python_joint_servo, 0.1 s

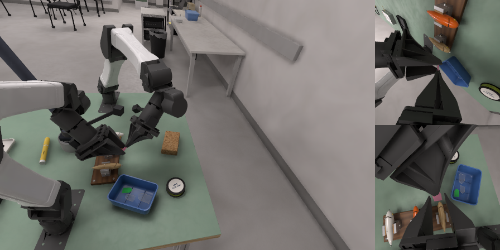R joints 86 -17 134 67 126 -102, 206 -127 112, 58 -10 -81, 11 -98 19, 32. L joints 53 34 69 61 41 -19, 223 -119 123, -50 -59 -63, 80 -3 -60, 0. Camera 325 -536 567, 14 75 -64, 99 -9 11
right.servo_j([1.505, -0.304, 2.346, 1.171, 2.195, -1.782])
right.gripper.move(0.032)
left.servo_j([0.932, 0.597, 1.211, 1.063, 0.718, -0.329])
left.gripper.move(0.000)

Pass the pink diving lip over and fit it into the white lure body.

left.servo_j([0.932, 0.597, 1.207, 1.075, 0.718, -0.332])
